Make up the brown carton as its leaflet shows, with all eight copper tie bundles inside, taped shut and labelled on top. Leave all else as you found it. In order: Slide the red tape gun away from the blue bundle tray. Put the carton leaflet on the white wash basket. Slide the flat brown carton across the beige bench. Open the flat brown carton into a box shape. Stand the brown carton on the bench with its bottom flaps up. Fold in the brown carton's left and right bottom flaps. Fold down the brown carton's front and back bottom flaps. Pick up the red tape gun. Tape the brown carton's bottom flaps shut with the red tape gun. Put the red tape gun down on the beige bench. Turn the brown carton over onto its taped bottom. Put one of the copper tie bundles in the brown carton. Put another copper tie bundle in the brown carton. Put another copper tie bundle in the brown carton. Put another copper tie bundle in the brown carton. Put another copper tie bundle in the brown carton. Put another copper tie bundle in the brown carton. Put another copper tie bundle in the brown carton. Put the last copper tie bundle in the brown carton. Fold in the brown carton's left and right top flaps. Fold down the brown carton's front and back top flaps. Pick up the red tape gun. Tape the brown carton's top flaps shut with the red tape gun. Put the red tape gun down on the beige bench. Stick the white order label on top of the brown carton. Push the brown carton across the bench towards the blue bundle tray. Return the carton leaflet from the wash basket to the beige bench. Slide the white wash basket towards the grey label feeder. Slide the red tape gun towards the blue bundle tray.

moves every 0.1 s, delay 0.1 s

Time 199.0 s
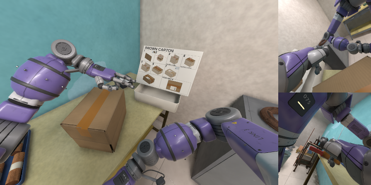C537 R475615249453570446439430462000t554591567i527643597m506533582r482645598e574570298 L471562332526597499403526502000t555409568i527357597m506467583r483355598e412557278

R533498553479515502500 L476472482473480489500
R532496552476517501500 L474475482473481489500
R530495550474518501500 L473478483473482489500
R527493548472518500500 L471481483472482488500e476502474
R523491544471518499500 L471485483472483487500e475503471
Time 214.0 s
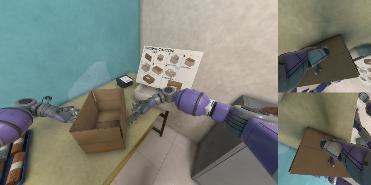C537 R486589342404470500473589463000t554591567i527644597m506533582r481646596e586565294 L424588334592467522463410524000t555409568i526354594m506467583r482358602e397567260

R503485500 L497485499
R507462500 L493462498i500501501r500495494
R509443498 L492444495r500496495e481479487
R509440492 L494440490r500498497
R508442487 L497443486
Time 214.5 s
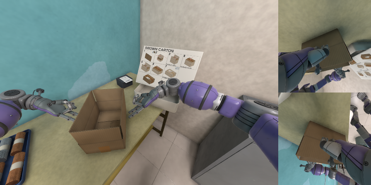C537 R489573342404471500472589463000t554591567i527644597m506533582r482645597e591559294 L422572333592468522463410523000t555410568i527357597m506467583r482353595e393562257

R506442483e518473495 L500442482r500502502
R505443479e517473494 L503443478r500502502
R505443476e515474493 L504443476
R504457481 L503457480r500501501
R501481491 L501480491
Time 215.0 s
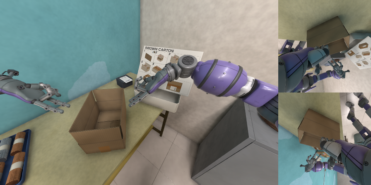C537 R492544332404471501473589463000t554591567i527644597m506533582r482645597e600545291 L423543322592468522463410524000t555409568i527356597m506467583r482355597e384553247

R500497499 L500497499
hold
hold
hold
Lt509506506i494520517m500490491r501528519
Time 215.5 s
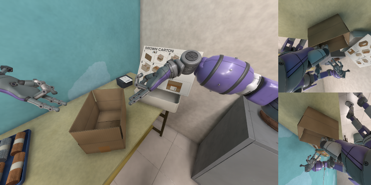C537 R492541331404470500473589463000t554591567i527644597m506533582r482645597e601543291 L423541321592467522463410524000t555409568i527356597m506467583r482355597e383552245

Lt516524522i489550528r504578517
Lt508548540i491541523m500492495r507598479
Lt478570548i495518509r506570451
Lt448575534i498498501
Lt452551515i499496500
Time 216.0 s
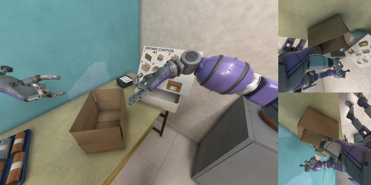C537 R492541331404470500472589463000t554591567i527644597m506533582r482645597e601543291 L423541321592467522463410524028t557470618i516398624m506456574r490460578e383552245

Lt470529500i500498500r501500494
Lt491513497r500499496
Lt496506498
Rt501500501
Rt510494506i498494506r500497503
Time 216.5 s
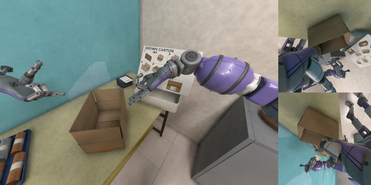C537 R492541331404470500472589463000t554591567i527644597m506533582r482645597e601543291 L423541321592467522463410524070t516512623i515396624m506456575r490460566e383552245

Rt522473525i493483516m500503498r501475517
Rt512446543i490474521m500506497r504424517
Rt478423548i492473518m501507496r507403480
Rt445429532i495483510m501507494r506429451
Rt449455513i498487506r504473457
